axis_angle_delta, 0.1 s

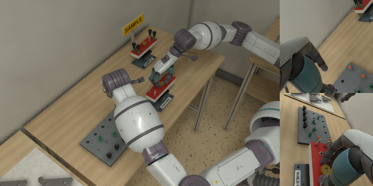R 674 256 148, 0 1 -100, 36 93 1, 26, tips 22 35 154, 34 80 155, 9 81 155. L 701 554 242, -1 0 -100, -96 29 1, 23, tips 21 -27 153, 22 -88 155, 9 -55 93. Camera 92 997 1123, 47 -47 -75, -71 -71 0

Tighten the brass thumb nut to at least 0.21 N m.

right position: 0.0 0.0 0.0; rotation: 0.83 -0.46 -0.32 0.1; gripper: 0.7; thumb: 0.0 0.5 0.0; index: -0.1 -0.7 0.0; middle: 0.0 -0.5 0.0
left position: 0.0 0.0 0.0; thumb: 0.0 -0.1 0.0; index: 0.0 0.0 0.0; middle: 0.0 0.0 0.0
